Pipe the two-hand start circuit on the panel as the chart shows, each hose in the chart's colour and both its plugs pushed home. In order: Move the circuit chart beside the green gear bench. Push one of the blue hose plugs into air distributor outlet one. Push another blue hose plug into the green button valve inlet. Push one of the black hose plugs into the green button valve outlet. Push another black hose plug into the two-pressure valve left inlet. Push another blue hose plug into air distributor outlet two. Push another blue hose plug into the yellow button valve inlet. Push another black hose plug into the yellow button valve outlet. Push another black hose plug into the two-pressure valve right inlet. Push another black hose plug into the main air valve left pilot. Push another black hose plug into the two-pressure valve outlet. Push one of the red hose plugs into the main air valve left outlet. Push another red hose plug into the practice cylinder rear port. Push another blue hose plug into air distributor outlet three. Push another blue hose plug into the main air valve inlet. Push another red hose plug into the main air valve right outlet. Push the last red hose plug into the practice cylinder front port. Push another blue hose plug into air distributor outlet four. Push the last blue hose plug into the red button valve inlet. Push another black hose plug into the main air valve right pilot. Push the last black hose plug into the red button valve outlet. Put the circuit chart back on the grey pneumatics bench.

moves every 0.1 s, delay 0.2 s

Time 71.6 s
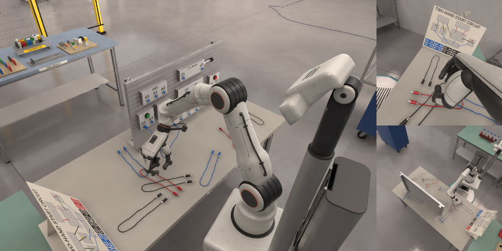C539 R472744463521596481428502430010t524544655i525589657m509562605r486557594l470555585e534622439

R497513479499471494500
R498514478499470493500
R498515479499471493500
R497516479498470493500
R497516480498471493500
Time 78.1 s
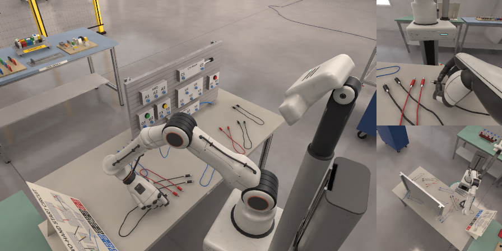C539 R475768445545584531558499419000t525551654i526579657m510564589r486560580l469559573e497648425

R492471501499491508500
R487460502499488511500t501506498i500495498r499501499
R482457503499486513500t501505498i500496498
R479454503499485514500i501495498
R479454503499485514500t501505498i501496498
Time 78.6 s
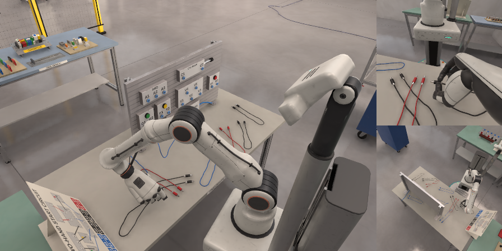C539 R468754446525590536570509430000t525552654i526579657m510564589r485561579l469559573e506634419

R480454503499485514500
R481454503499485514500
R483453502499485513500
R485452502499485513500
R488450502499484513500
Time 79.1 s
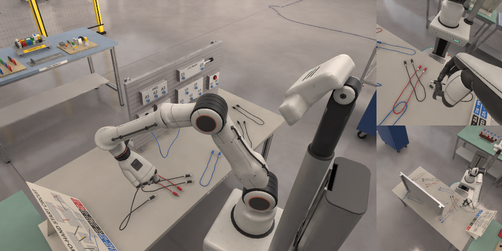C539 R456731447493593537582526449000t525552655i526579657m510564589r485561579l469559573e519622414

R490450501499484514500
R492450500498485514500
R495450500498485513500
R497449500498484513500
R499448499499484513500
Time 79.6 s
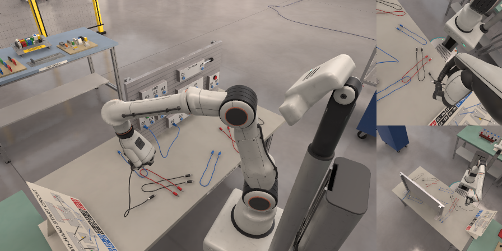C539 R447702447458587525584548476000t525552655i526579657m510564589r485561579l469559573e543610408

R502449499499485513500
R503450500499485513500
R506449501500484514500
R508449503500485514500t501505498
R510450505501486514500
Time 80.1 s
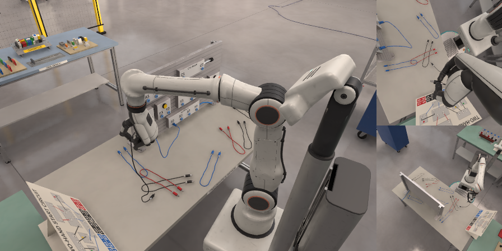C539 R446676446435575509575566496000t525552655i526579657m510564589r485561579l469559573e559607404

R513452509502487514500
R519459517502489512500
R524470526501492510500
R524492535499495507500
R522514539497496504500
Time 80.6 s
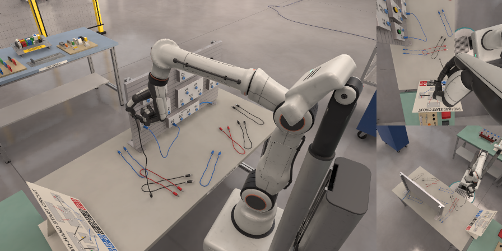C539 R454649452418556491554583515000t525552655i526579657m510564589r485561579l469559573e577607396

R518530539495496503500t501506497i501494497r500501500
R515536537493496503500t501507497i501493497
R513540535492497503500t501509496i501492496
R512542534492497504500i501491496
R511542533492498505500t502511495i502491495
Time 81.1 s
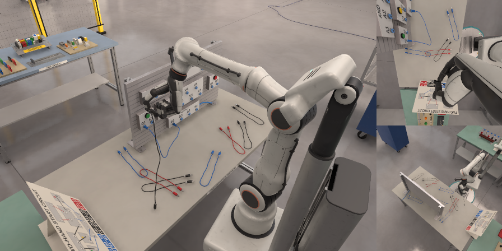C539 R463661470415549479548587510000t525552655i526579657m510564589r486561580l469559573e572607396

R511543533492499506500
R509544532492500507500
R509544531492501508500
R508545531492502509500
R507545531493503509500
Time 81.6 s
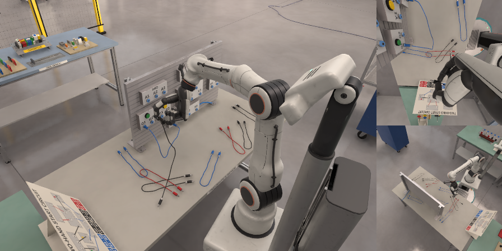C539 R469686489411532467535594496000t526552655i526579657m510564589r486561580l469559573e560608416

R506545530494504509500
R506545530495504509500
R505544529496505509500
R503544529497506509500
R501543530499506509500
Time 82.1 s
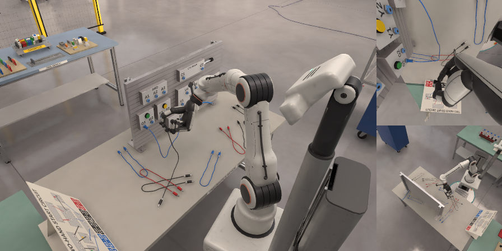C539 R472707504406513468519597484000t526552655i526579657m510564589r486561580l469559573e556615436

R498541531500506508500
R491533530502505506500
R485524528503503505500
R482511523
R482503517501502500500
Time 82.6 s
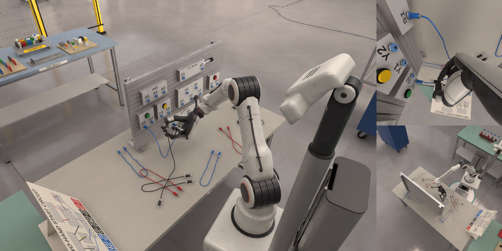C539 R469728523403496475500599484000t526552655i526579657m510564589r486561580l469559573e552632461

R482499513
R485499509
R491498505
Rt501509495i501492496
Rt501506497i501495498l500500499
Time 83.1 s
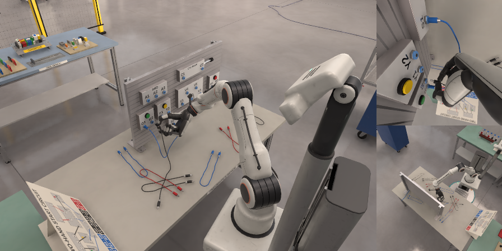C539 R461729531403496476500599485000t526552655i526579657m510564589r486561580l469559573e549637465

Rt500505497i500496498
hold
hold
Rl501500500
hold
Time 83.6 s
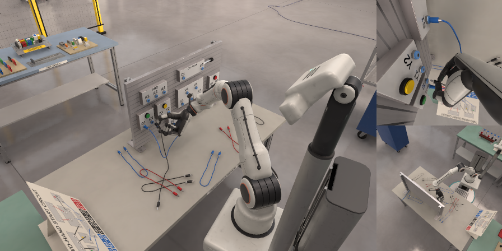C539 R461729531403497477500599485000t525552655i526579657m510564589r486561579l468559572e549637465

R500499498
hold
hold
hold
hold
hold
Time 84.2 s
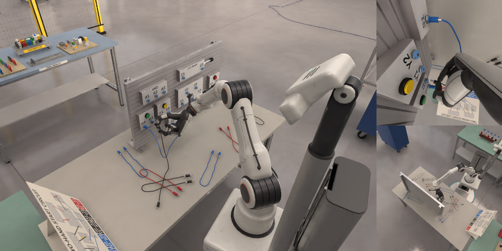C539 R461729531403497477500599484000t525552655i526579657m510564589r486561579l469559572e548637465

R500499499502498502500
R499499500503497504500
R498499501504497505500
R498498501504497505500
R499499500
hold
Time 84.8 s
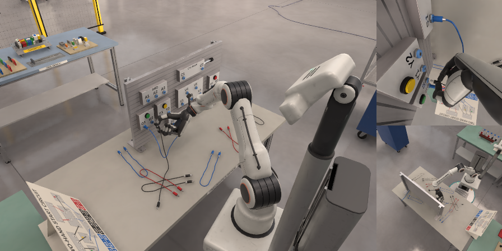C539 R460729531404492473495599489000t525552655i526579657m510564589r486561579l469559572e548639467

hold
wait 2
R499499499
R498499500
R498499501
R498499501
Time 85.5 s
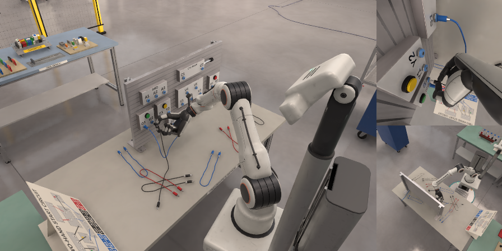C539 R459729531405491472494599490000t525552655i526579657m510564589r486561579l469559572e548640467

R498499501
R498499501
hold
Ri501495498
Rt502506497i501494497
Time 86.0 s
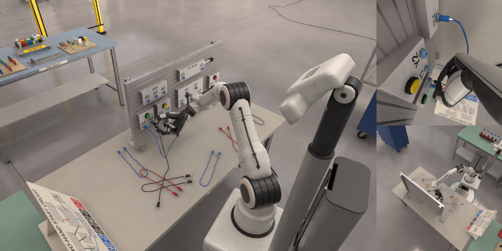C539 R458729532405491472494599490000t525552654i526579657m510564589r486561579l469559572e547641468

Rt502507497i502493497
Rt502508496i502492496
Rt502509495i502491495
Rt502510495i501490495
hold
hold
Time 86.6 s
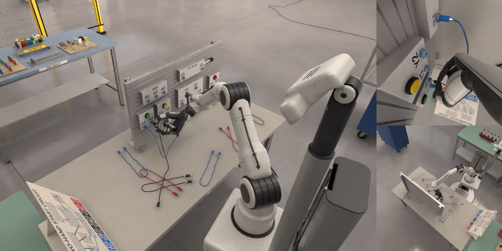C539 R458729532405491472494599490000t525552654i527579657m510564589r486561579l469559572e547641468

R500498500
R501498501
R501498502
hold
R501499501
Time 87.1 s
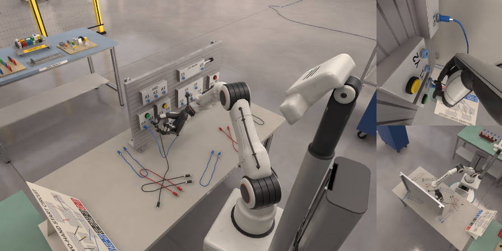C539 R458729532404491472494599490000t525552654i526579657m510564589r486561579l469559572e547641468

hold
R500499500
hold
hold
hold
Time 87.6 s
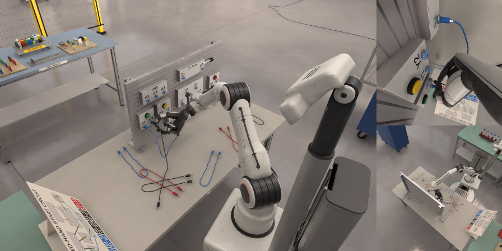C539 R459729533405491472494599490000t525552654i526579657m510564589r486561579l469559572e548641468

R500499500t502515492i503485491m500500501l501500501
Rt503519490i504482489
hold
R499498500i504481489
Rt503520490
R499499501
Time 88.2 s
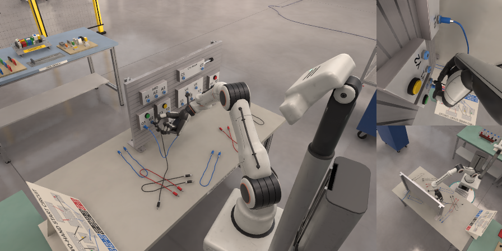C539 R458729533404491472494599490000t525552655i526579657m510564589r486562580l469559572e547641468

hold
R498499503
R495498505
R494498506
R493498506
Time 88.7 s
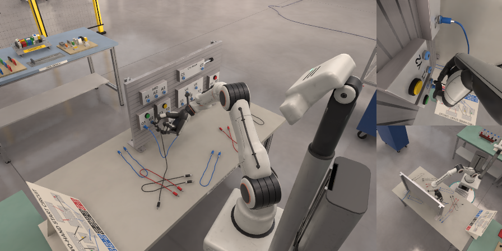C539 R458729534405491471494599490000t525553655i526579658m510564589r486562580l469559572e547642469

hold
R496498503
hold
hold
R499498501
R502498498
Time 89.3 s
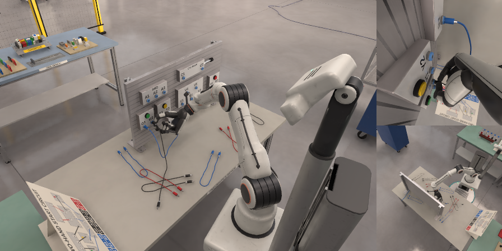C539 R457729535405491471494599490000t523553655i526579658m510564589r486562580l469559572e547643469

hold
R502499498
Rt505517491i504482489m500500499r500500499
Rt504514493i503485491l500500499
Rt503511494i502488493
Rt501504498i501496498l500501500
Rt499500500i500501500m500500501r500500501l500500501
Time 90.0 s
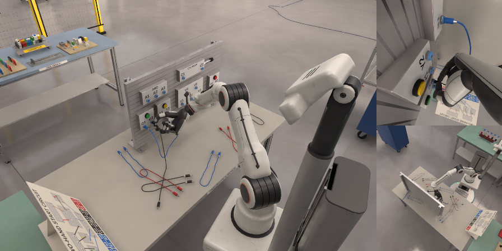C539 R457729535405491472494599490000t525553655i526579658m510564589r486561579l468559572e547642469

Rt500499500i500502500
Rt500498500i500502500
Rt500497500i500503500l501500500
Rt500494500i499506500m500499502r500499502l501499502
Rt500493500i499508499m500499508r500497505l500500504
Rm500497510r500499504l501499505
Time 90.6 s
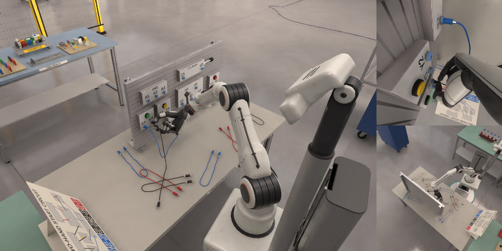C539 R457729535404491472494599490003t524549655i526583658m510564590r486561581l468559573e547642469

Rm499498510r500496506l502496506
Rm499500508r500496505l502497507
Rr500497505
Ri500499500m500501503r500500503l500501504
Rr500500502l500500502
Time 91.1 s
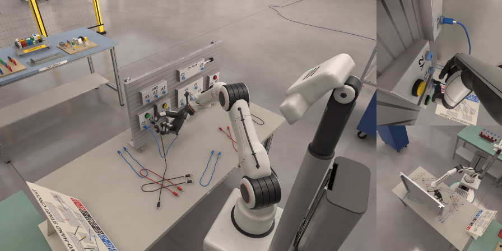C539 R457729535404491472494599490010t524544655i525590657m509561603r486556589l470555581e547642469

Rm500500501r500501502
Rr500501502
R501499499r500501502
hold
R502499500
R509499503
R518500505
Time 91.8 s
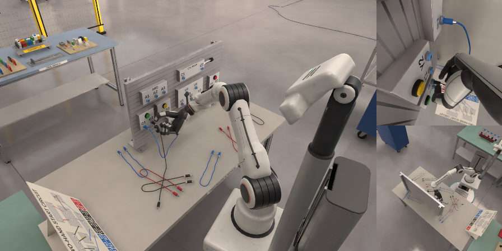C539 R458729535404491472494599490010t524544655i525589657m509562605r486557593l469555584e547642469

R526501502
R530500497501501500500
R536491503501511499500
R541483512500522499500
R544481513499529499500
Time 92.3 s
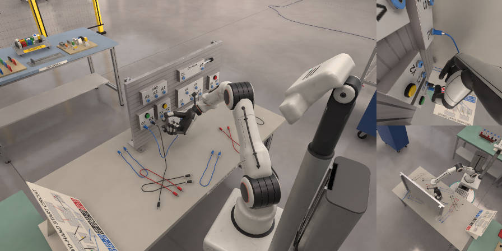C539 R471728537403492478494599491010t524544655i525589657m509562605r486557593l469555584e554638467

R544484509498531499500
R542488502497531501500
R540494496496532503500
R532501489494530506500
R525506486492530507500
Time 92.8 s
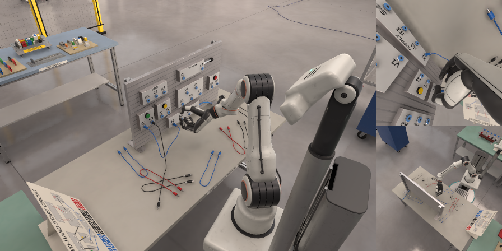C539 R495721544407490535487599492010t525544655i525589657m509562605r486557593l469555584e564620447

R520512484490530507500
R515517482489529507500
R511523480487528506500
R506527477484527504500
R499527473481525502500
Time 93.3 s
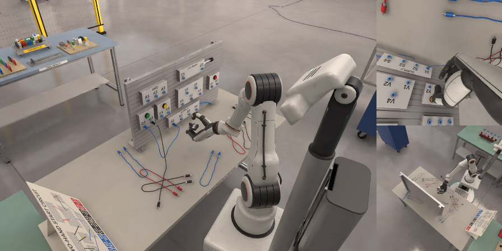C539 R506727540436490576470595487010t525544655i525589657m509562605r486557593l469555584e563614436

R492525470478523501500
R486519469477521501500
R483514470478518501500
R485507476482514501500
R488502482487510500500
